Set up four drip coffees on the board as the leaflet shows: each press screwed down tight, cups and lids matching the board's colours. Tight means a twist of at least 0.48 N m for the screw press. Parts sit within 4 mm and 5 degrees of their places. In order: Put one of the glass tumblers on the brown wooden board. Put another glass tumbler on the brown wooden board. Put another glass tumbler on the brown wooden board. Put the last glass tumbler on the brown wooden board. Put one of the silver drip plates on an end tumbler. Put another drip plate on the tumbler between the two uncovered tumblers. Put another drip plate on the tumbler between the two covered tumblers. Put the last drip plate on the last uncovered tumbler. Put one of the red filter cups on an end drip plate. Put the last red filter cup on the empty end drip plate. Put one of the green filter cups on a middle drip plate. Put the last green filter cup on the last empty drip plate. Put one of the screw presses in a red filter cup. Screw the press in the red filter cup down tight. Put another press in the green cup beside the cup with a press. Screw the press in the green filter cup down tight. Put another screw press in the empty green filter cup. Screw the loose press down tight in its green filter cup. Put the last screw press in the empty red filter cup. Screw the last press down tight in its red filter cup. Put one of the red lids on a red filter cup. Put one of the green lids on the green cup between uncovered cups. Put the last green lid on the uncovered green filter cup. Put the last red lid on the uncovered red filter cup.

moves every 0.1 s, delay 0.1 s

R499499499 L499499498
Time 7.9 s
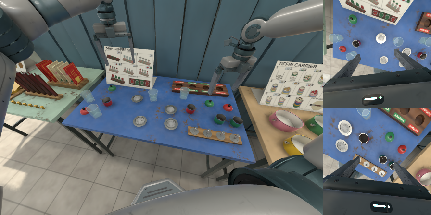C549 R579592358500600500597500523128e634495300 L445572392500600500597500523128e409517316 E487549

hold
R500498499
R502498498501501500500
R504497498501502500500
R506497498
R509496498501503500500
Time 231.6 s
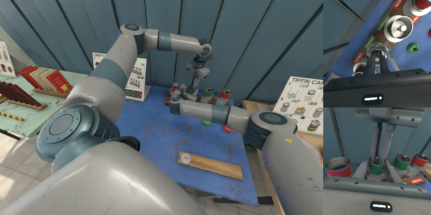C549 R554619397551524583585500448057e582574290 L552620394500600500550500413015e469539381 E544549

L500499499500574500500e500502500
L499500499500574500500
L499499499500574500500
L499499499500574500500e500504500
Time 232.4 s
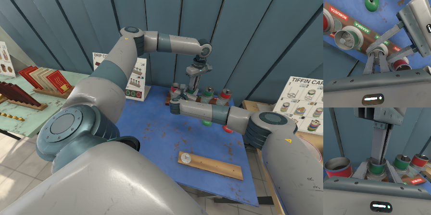C549 R554619397551524583585500448057e582574290 L552620394500600500407500462015e469542381 E544549

L500500499500574500500
L500500499500574500500e501504500
L500500499500574500500
L499500499500574500500
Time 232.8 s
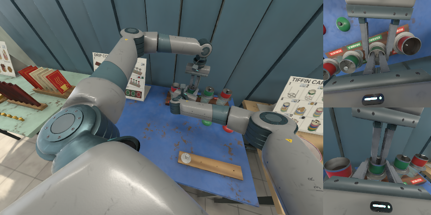C549 R554618397551524583585500448057e583574290 L552620394500600500411500545015e469543381 E544549

L500500499500574500500e500503500
L500500499500559500500
L500500499500536500500
hold
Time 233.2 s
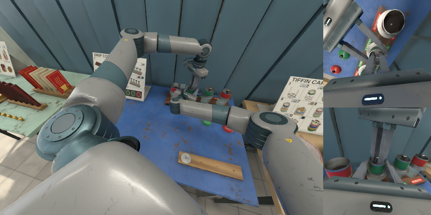C549 R555618397551524583585500448057e583574290 L552620394500600500468500595015e469543381 E544549

hold
hold
hold
L500499499500500500510
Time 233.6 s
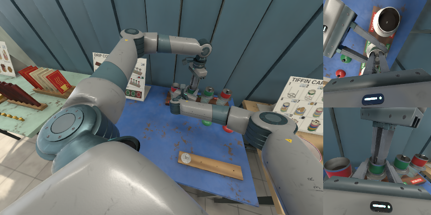C549 R555618397551524583585500448057e583574290 L552620394500600500475500597015e469543381 E544549

L500499499500500500505
hold
hold
L500499499500494500500
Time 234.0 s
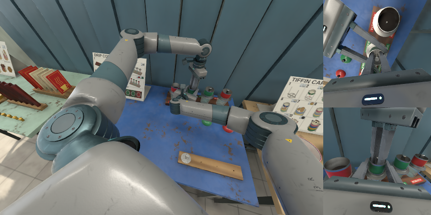C549 R554618397551524583585500448057e583574290 L552620394500600500475500597020e469543381 E544549

L500497499500474500500
L500496498500451500500
L500495498500435500500e503498500
L499497498501428500500e503497500
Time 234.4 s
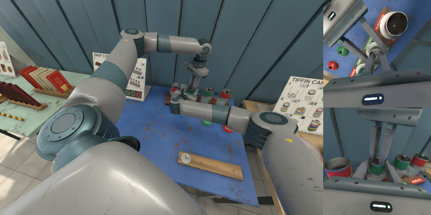C549 R554618397551524583585500448057e583574290 L552620394500600499445500583020e469544381 E544549

L500497499501427500500
L500499498500426500500e504498500
L500499499500426500500
L500499499500426500500
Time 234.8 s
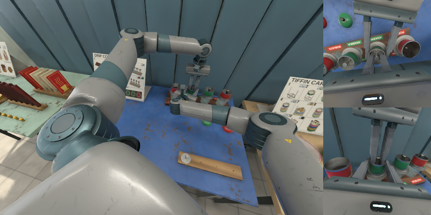C549 R554619397551524583585500448057e582574290 L552620394500600500401500514020e468543381 E544549

L500499498500426500500e503496499
L500498498500426500500
L500498498500426500500
L500498499500426500500
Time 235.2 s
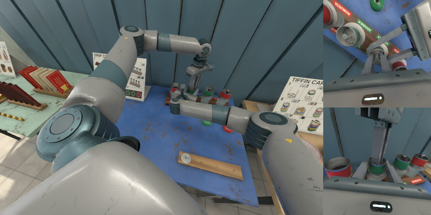C549 R554618397551524583585500448057e583574290 L552619394500600500424500435020e469541381 E544549

L499499499500426500500e503498500
L499499499500426500500
L500498498500426500500
L500499498500426500500e503496499
